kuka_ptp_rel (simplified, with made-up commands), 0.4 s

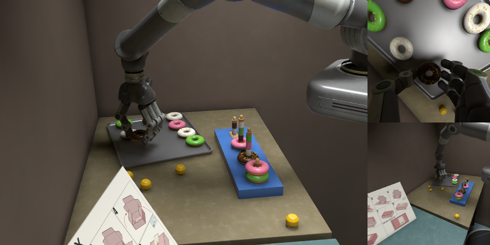R joints -48 62 -38 79 -120 -63 3, 654 267 61, 0 0 -100, -98 -21 0, 55, tips 0 -39 176, 30 37 178, 0 39 178, -30 36 178. Torso joints 809. Camera -207 1144 629, 56 -72 -40, -80 -60 -3

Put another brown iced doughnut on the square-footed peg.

PTP_REL {A1 -6.72, A2 -11.75, A3 -3.35, A4 19.62, A5 -1.69, A6 6.57, A7 -7.81}
GRIP(39.4)
SET_middle({middle_x 0.0, middle_y -1.3, middle_z 0.3})
SET_ring({ring_x 0.0, ring_y -1.3, ring_z 0.8})
